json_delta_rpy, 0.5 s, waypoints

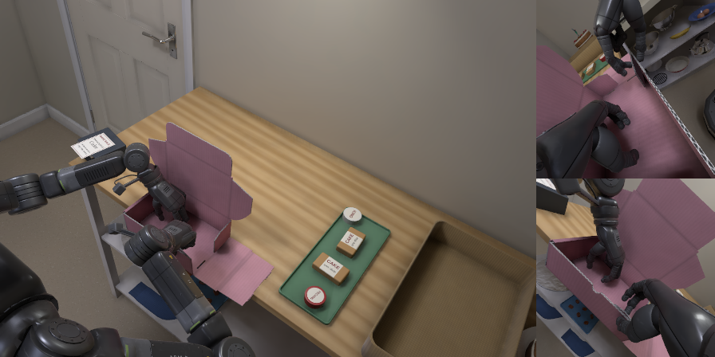R 415 -66 937, 13 3 -99, 97 22 13, 21, tips 17 35 123, 23 82 126, 6 60 126, -10 43 56, -22 41 51. L 502 51 878, 1 0 -100, -15 99 0, 44, tips 15 -17 124, 23 -76 125, 6 -76 126, -10 -40 66, -22 -39 59. Base. Camera -51 -589 1893, 62 36 -70, 58 -81 9

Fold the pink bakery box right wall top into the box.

{"right": {"position": {"x": 18.7, "y": -92.1, "z": 25.0}, "rotation": {"roll": 11.3, "pitch": 8.8, "yaw": 19.5}, "grip": 0.52, "thumb": {"thumb_x": -1.0, "thumb_y": -18.7, "thumb_z": 1.1}, "index": {"index_x": 0.1, "index_y": 5.0, "index_z": 0.1}, "middle": {"middle_x": 0.1, "middle_y": 16.8, "middle_z": -1.0}, "ring": {"ring_x": 0.0, "ring_y": -2.2, "ring_z": 6.2}, "little": {"little_x": -0.1, "little_y": -2.2, "little_z": 5.1}}, "left": {"position": {"x": -0.4, "y": 0.5, "z": -1.1}, "rotation": {"roll": 0.2, "pitch": 0.1, "yaw": 0.0}, "grip": 0.47, "thumb": {"thumb_x": 0.0, "thumb_y": 0.2, "thumb_z": 0.0}, "index": {"index_x": 0.8, "index_y": 0.3, "index_z": 0.0}, "middle": {"middle_x": -1.0, "middle_y": -1.9, "middle_z": 1.0}, "ring": {"ring_x": 0.0, "ring_y": 0.0, "ring_z": 0.2}, "little": {"little_x": 0.4, "little_y": 0.0, "little_z": 0.5}}}
